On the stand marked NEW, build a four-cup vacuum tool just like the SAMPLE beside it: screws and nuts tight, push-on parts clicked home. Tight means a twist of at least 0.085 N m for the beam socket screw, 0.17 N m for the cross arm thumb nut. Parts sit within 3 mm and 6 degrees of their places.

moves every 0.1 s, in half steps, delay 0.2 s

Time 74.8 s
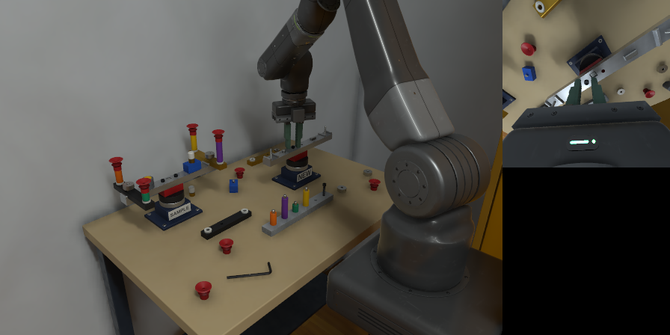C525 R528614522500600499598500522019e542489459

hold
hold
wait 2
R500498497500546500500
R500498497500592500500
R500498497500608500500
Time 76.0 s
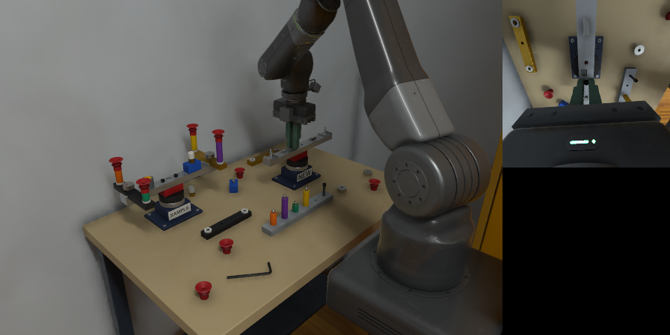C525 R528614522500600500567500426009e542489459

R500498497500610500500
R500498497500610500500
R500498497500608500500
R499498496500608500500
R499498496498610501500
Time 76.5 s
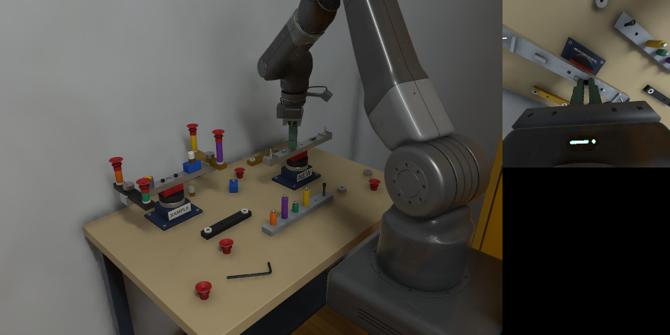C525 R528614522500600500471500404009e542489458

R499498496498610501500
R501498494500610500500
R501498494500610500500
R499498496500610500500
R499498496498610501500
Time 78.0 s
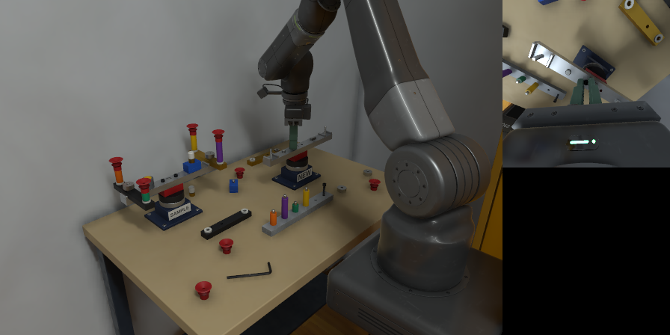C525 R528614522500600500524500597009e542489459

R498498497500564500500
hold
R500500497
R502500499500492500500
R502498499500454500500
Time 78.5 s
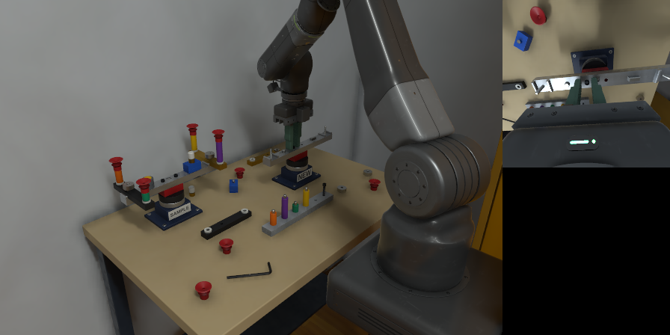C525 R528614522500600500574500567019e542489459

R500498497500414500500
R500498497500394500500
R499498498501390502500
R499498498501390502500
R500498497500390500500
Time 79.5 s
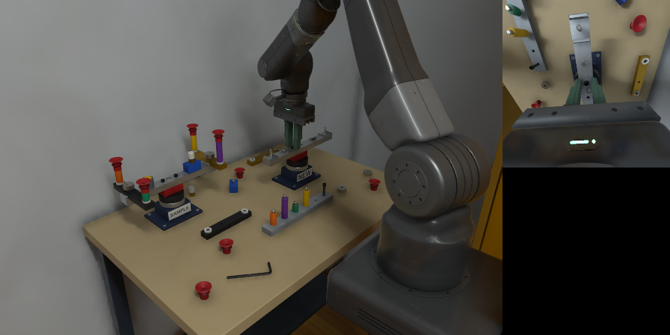C525 R528614522500600500426500567019e542489458

R500498497500390500500
R500498500500390500500
R500498500500390500500
R500498497500390500500
R500498497500392500500
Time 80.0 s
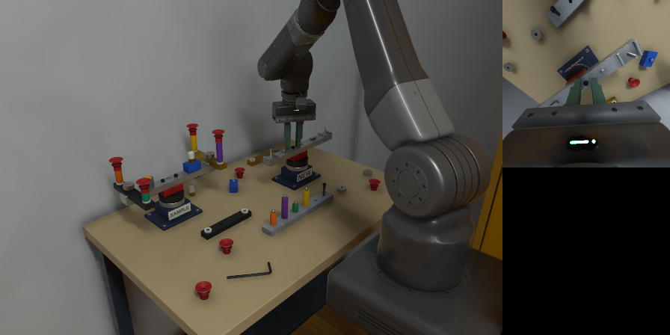C525 R528614522500600500404500471019e542489459

R500498497500392500500
R500498497500390500500
R500498497500390500500
R500498497500390500500
R500500497501390502500
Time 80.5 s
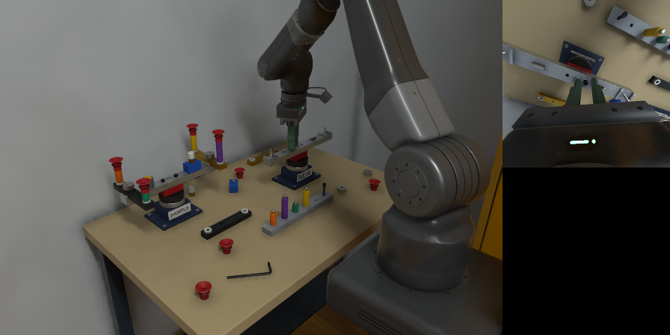C525 R528614522500600499475500403019e542489459

R502500499501390502500
R502498499500392500500
R499498498500392500500
R499498498500390500500
R500498497500390500500
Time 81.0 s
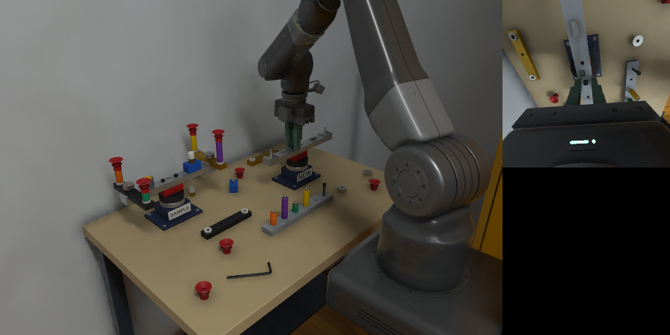C525 R528614522500600499570500428019e542489459

R500498497501390502500
R500498497501398502500
R502498499500436500500
hold
hold
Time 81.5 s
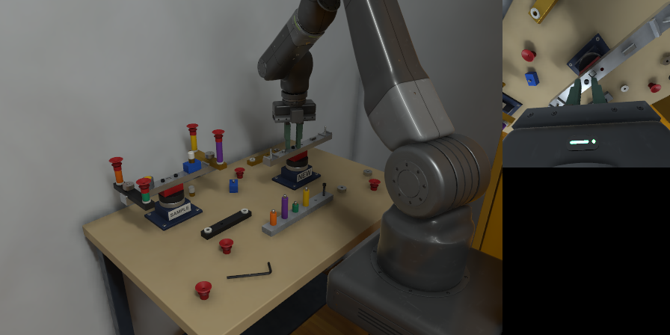C525 R528614522500600500599500517019e542489459

R500498497500500500481
hold
hold
hold
hold
hold
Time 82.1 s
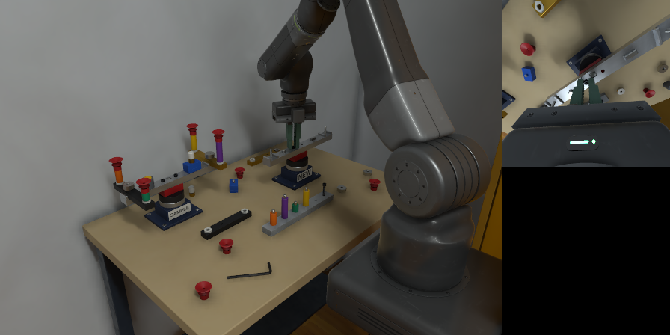C525 R528614522500600499598500521008e542489459

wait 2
R499500498500544500500
R499500498500588500500
R499500498502604499500
R499500498502606499500
R500500497500606500500
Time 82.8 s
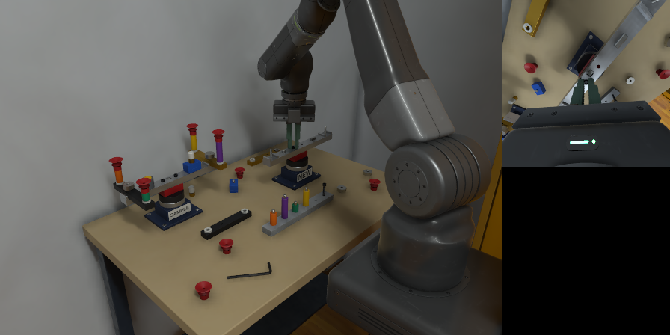C525 R528614522500600499598500480008e542489459

R500500497500606500500
R500500497500606500500
R500500497500606500500
R500500497500606500500
R500500497500606500500
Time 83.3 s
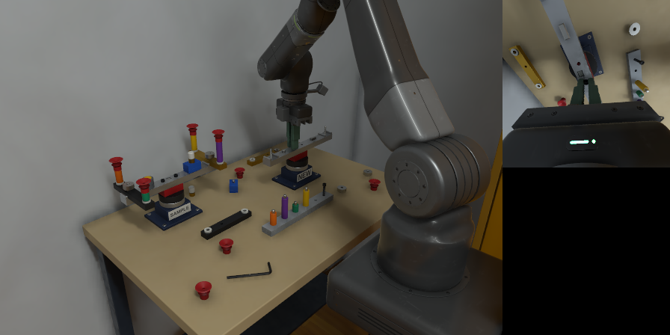C525 R528614522500600500537500407008e542489459

R502500496500606500500
R502500496500604500500
R502500496499604498500
R501500494499606498500
R501500494499606498500
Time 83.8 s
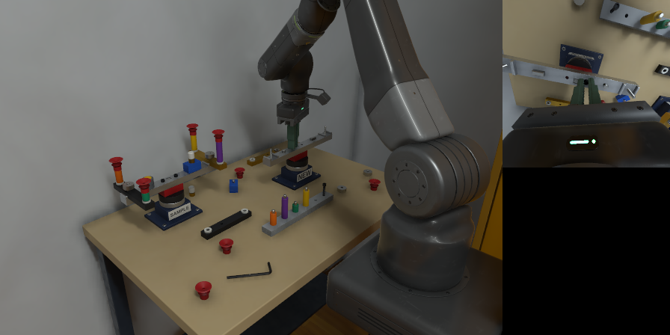C525 R528614522500600500443500418008e542489459

R501500494500606500500
R501500494500604500500
R501500494498604501500
R501500494498606501500
R498500494498606501500
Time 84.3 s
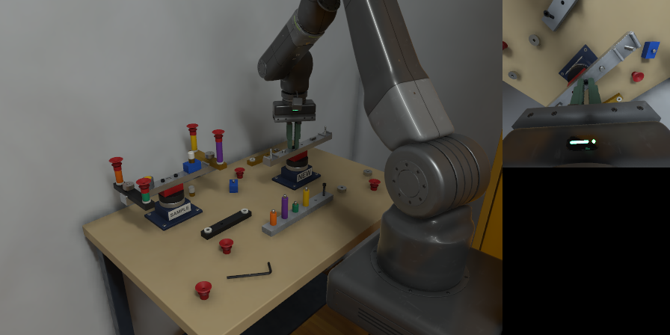C525 R528614522500600500400500503008e542489459

R498500494499606498500
R499500496500606500500
R499500496500606500500
R500500497500608500500
R500500497500606500500
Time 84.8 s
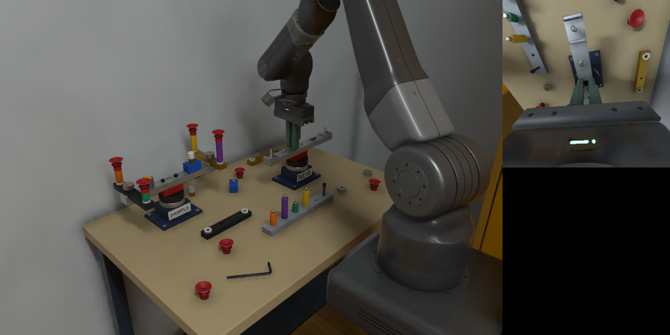C525 R528614522500600500447500585009e542489459

R502500496500606500500
R502500496500606500500
R502500496500600500500
R501500494500562500500
R499500496500522500500
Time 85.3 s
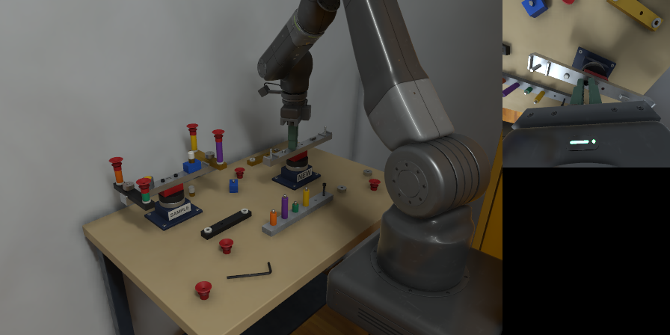C525 R528614522500600500541500591009e542489459

hold
hold
R499500496498500501510
hold
hold
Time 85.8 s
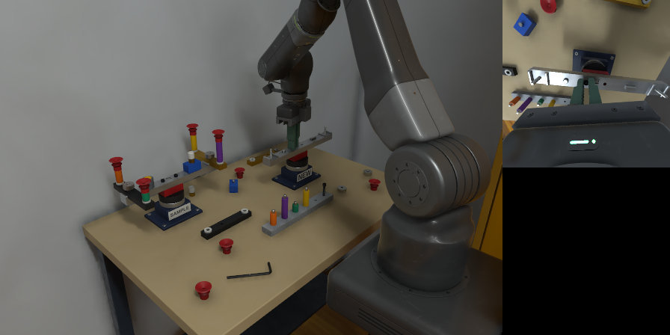C525 R528614522500600500558500582009e542489459

hold
hold
hold
R502498499500492500500
R502498499500456500500
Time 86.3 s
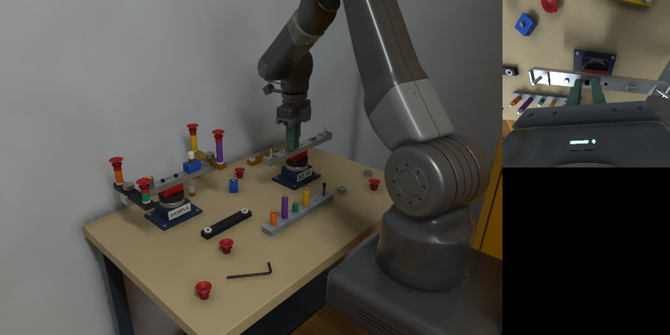C525 R528614521500600499558501582019e542489459

R500498500500418500500
R499498498500400500500
R500498497500398500500
R500498497501398502500
R500498497501396502500
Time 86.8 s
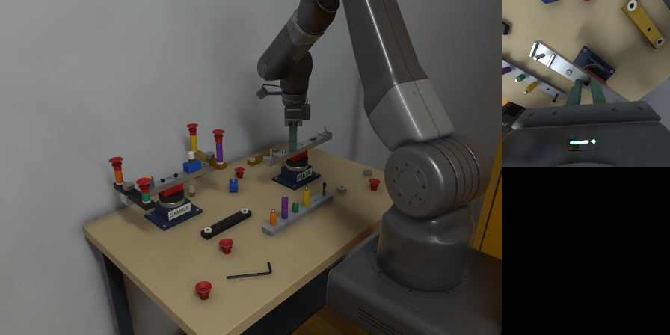C525 R528614522500600499501501600019e541489459

R500498497500396500500
R502498499500396500500
R500498500500398500500
R500498497500398500500
R500500497500396500500
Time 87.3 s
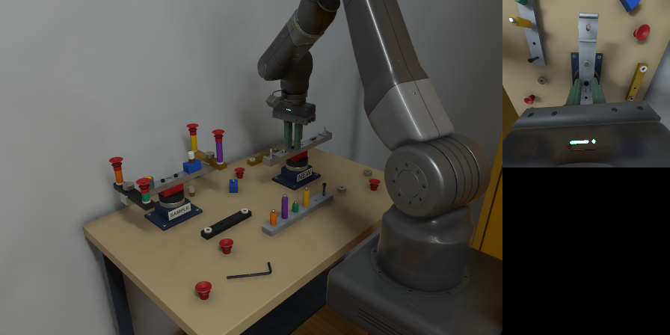C525 R528614522500600500418500557019e542489459

R500498497500396500500
R500498497500396500500
R500498497501396502500
R500498500501398502500
R502494499500404500500
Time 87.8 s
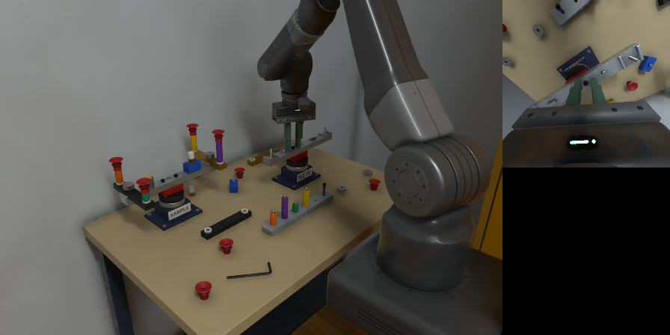C525 R528614522500600500407500464019e541489459

R502476496500438500500
R504458489500472500500
R519464469500478500500
R532484446500468500505
R540498436500464500500
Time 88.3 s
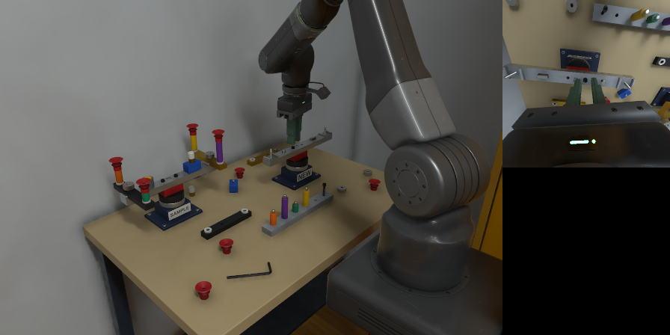C525 R529609520500600500443500418019e543487456

R538504434500464500500
R538506434500462500500
R541506435500462500500
R541506435500464500500
R538510440500466500500
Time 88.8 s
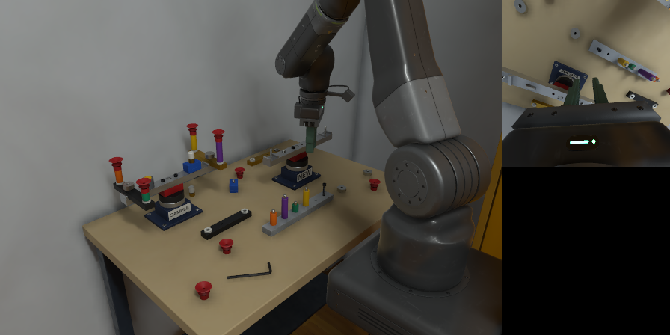C525 R539609504499600500475500403024e549479446

R525522459499476498500
R510532480499488498500
R502524493
R500508497500498500500
hold
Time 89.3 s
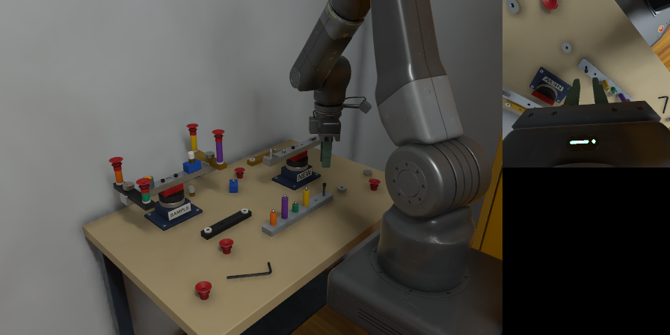C525 R546614493500600499496499400024e551477443

hold
hold
hold
R502516499
R502532499502502499500
R502548499
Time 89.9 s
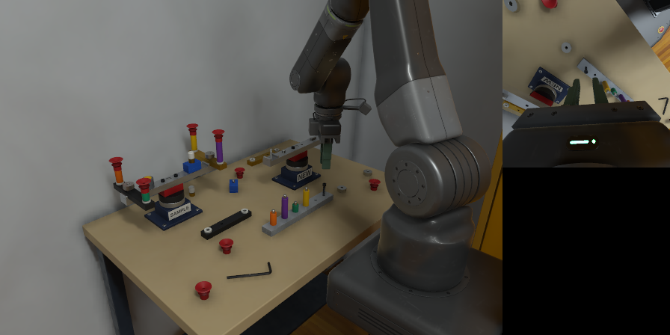C525 R546615493500600499497499400024e551478444

R500554497
R500546497
R500530497
R500514497
hold
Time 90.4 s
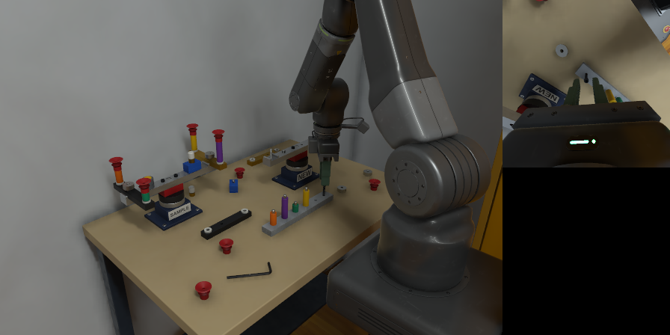C525 R546627493500600500496500400024e546484454

hold
R502498499501500502476
hold
R502500499
hold
R499500498
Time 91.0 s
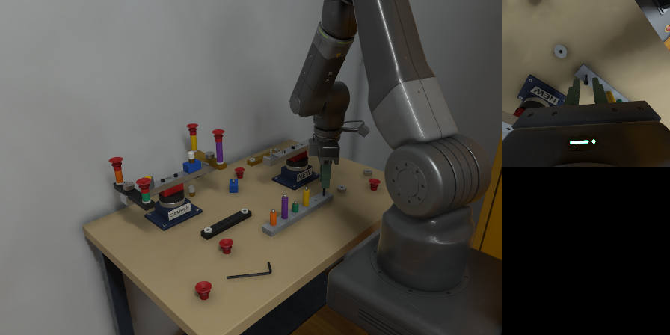C525 R546629493500600500496500400024e546485455

hold
hold
hold
R500476497
R500452503500498500500
R491438529500486500500
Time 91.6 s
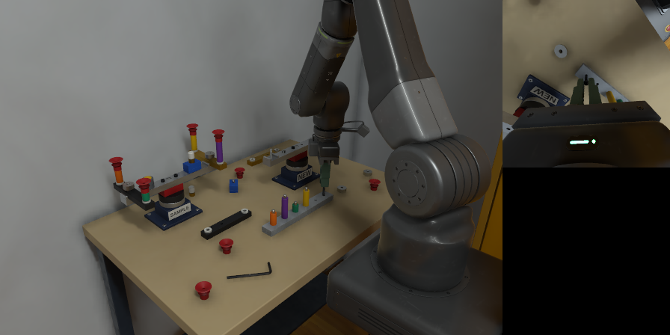C525 R546629493500600500496500400009e545485455

R483438557500472500500
R478440574499466498500
R476442578500466500500
R474442579500468500500
R475444581500468500500
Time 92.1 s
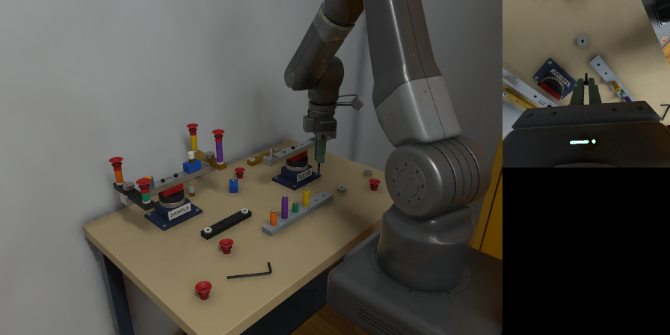C525 R543614503500600500513500401009e549481449

R475446581500466500500
R478452574501468502500
R485484546503480500500
R493514520502490499500
R498518504
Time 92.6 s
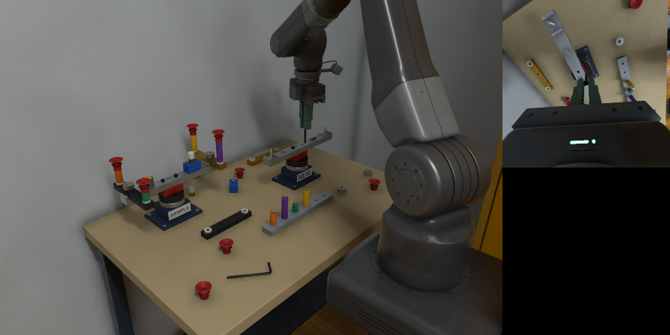C525 R536599525500600499543500410009e549484454

hold
hold
hold
R500500497
R499504498
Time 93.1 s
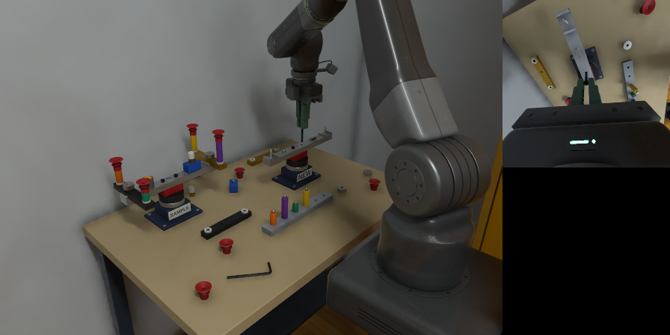C525 R535602528500600500547500412009e547486456

R500508497
R500510497
R500510497
R500510497
R500510497
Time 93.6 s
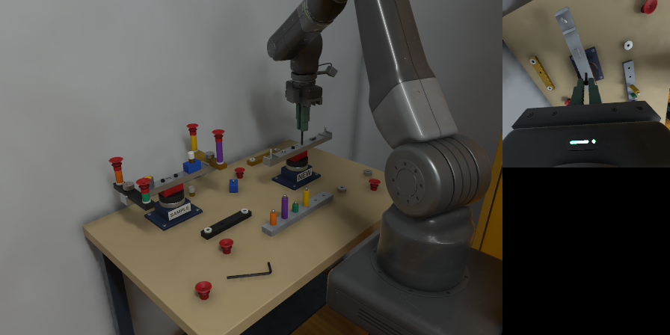C525 R535604528500600500547500412009e547486457

R500510497
R499510498
R499510498
R500510497
R500510497
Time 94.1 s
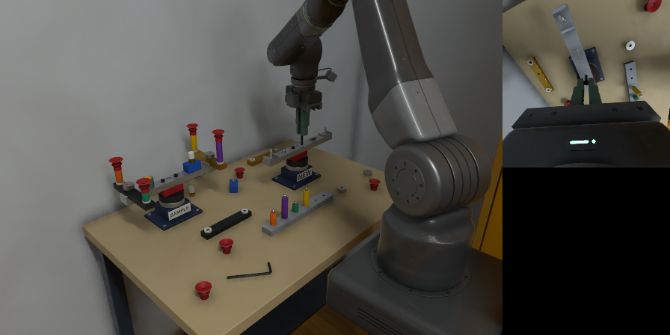C525 R535607528500600500547500412009e546488459

R502510499
R500510497
R500508497
R499508498501500502500
R499510498
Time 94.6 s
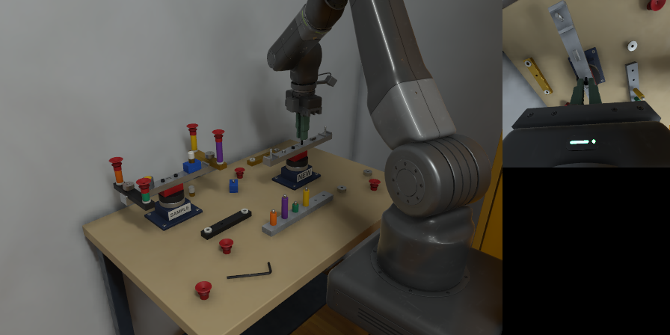C525 R535610528500600500547500412009e546489460

R500510497
R500510497
R500508497
R500506497
R500498497
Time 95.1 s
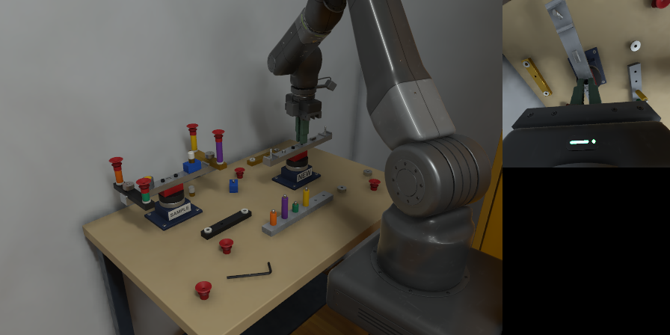C525 R535613528500600500547500412008e545490462

hold
hold
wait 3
R500498497500546500500
R500498497500592500500
R500498497500608500500
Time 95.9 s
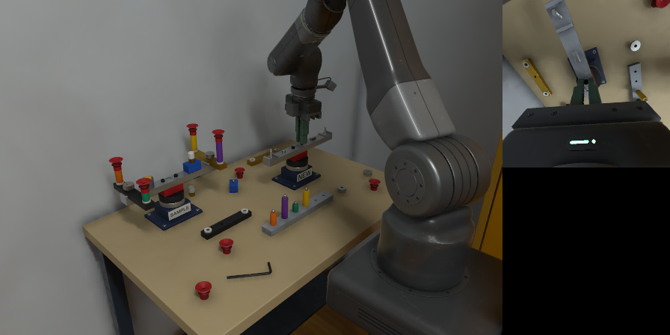C525 R535613528500600500543500410008e545490462

R500498497500608500500
R502498496500610500500
R502498496500610500500
R502498496498610501500
R501498494498610501500
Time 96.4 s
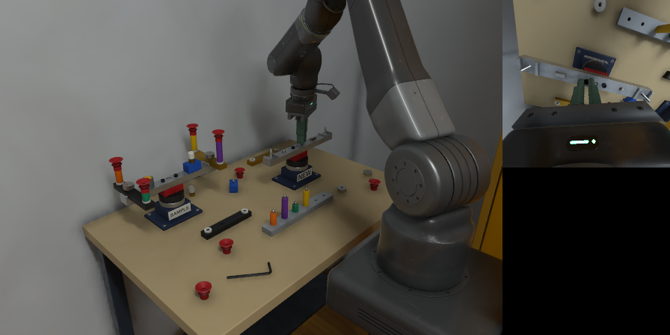C525 R535613529500600501446500416008e545490462

R501498494500610500500
R501498494500610500500
R501498494498610501500
R501498494498610501500
R499498496498610501500
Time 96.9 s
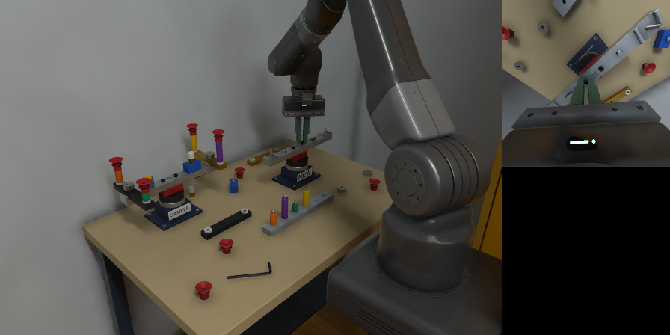C525 R535613529500600501400500503008e545490462

R499498496498610501500
R498498494500610500500
R498498494500608500500
R498498494498608501500
R499498496500610503500
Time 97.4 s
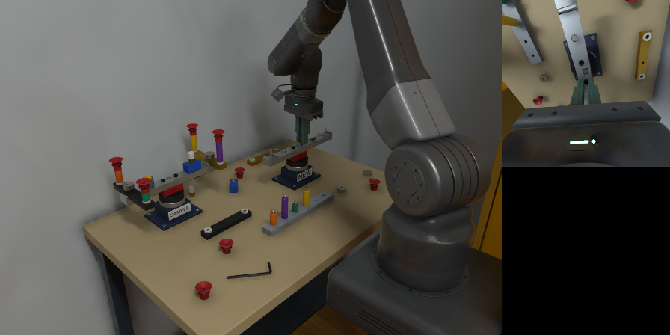C525 R535613528500600501451500587008e545490462

R498498497501610502500
R498498497500610500500
R498498497500610500500
R498498497500602500511
R498498497500564500500
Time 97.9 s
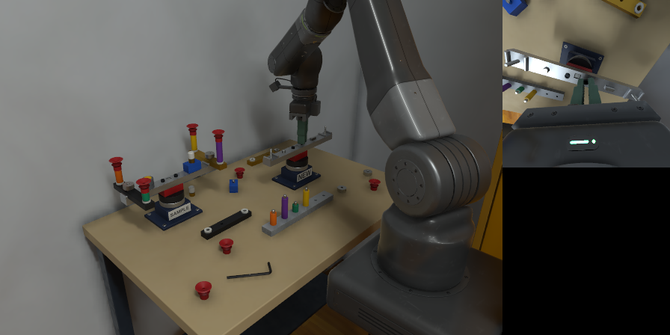C525 R535613528500600500550500587008e545490462

R498498497501524502500
hold
R500498497500492500500
R502498499500454500500
R500498500500412500500
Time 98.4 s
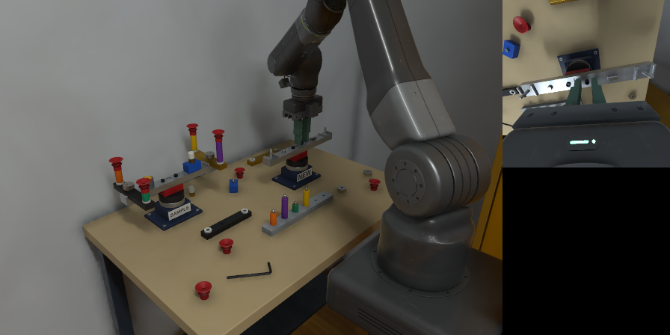C525 R535613528500600500579500562019e545490462

R499498498500394500500
R500500497500390500500
R500500497500390500500
R500498497500390500500
R500498497500390500500
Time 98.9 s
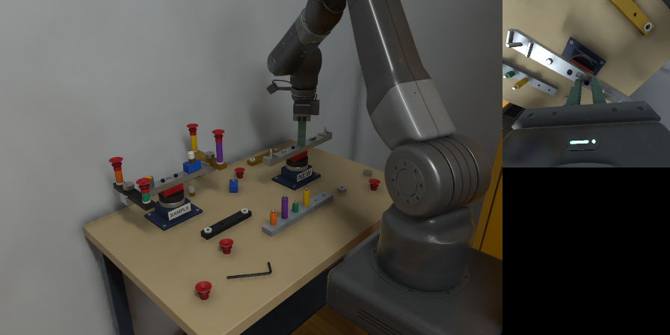C525 R535613528500600500506500600019e545490462

R500498497500392500500
R500498497500392500500
R500498497500390500500
R500498497500390500500
R500498500500390500500
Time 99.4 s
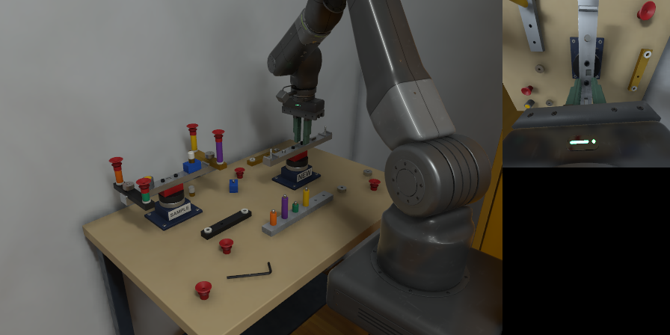C525 R535613528500600500418500557019e545490462

R500498500500390500500
R500500497500390500500
R500500497500392500500
R500498497500392500500
R500498497500390500500
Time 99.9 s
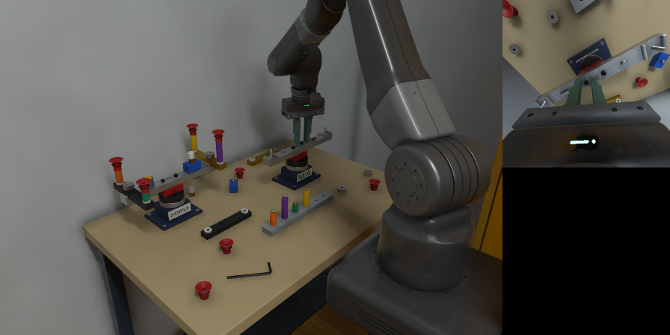C525 R535613528500600500409500459019e545490462

R500498497501390502500
R500498497501390502500
R500498497502390499500
R500498497502390499500
R499500498500392500500
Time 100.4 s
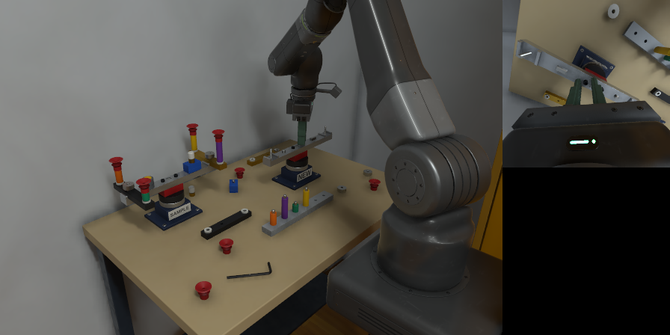C525 R535613528499600500488500401019e545490462

R502500499500392500500
R502498499500390500500
R500498497500390500500
R499498498500390500500
R499498498500390500500
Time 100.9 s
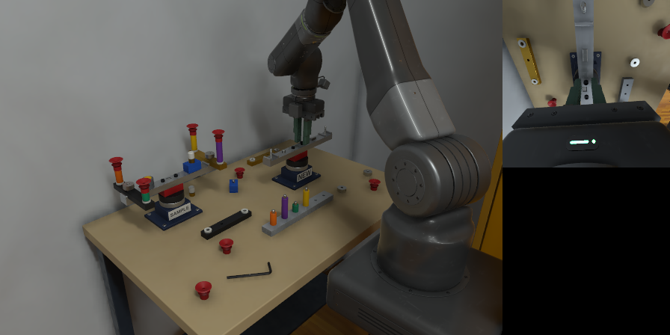C525 R535613528500600500579500439019e545490462

R500498497501398502500
R500498497501436502500
hold
hold
R500500497500500500481
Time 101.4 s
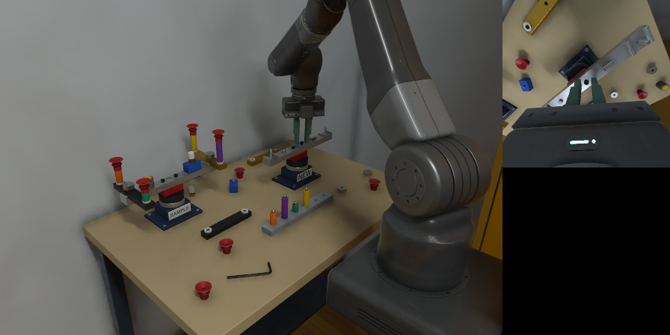C525 R535613528500600500599500514019e545490462

hold
hold
hold
hold
hold
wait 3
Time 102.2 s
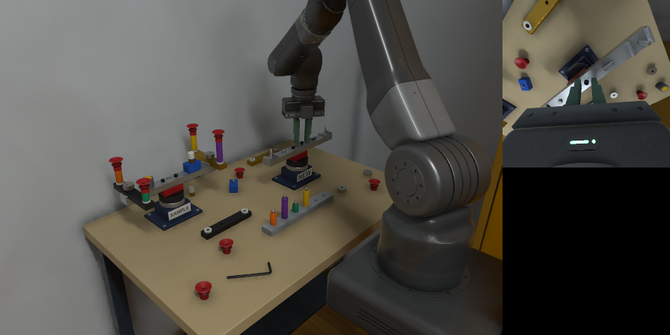C525 R535614528500600500599500514017e545490462

hold
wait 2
R499498498500546500500
R499498498500592500500
R499498498500608500500
R499498498500608500500
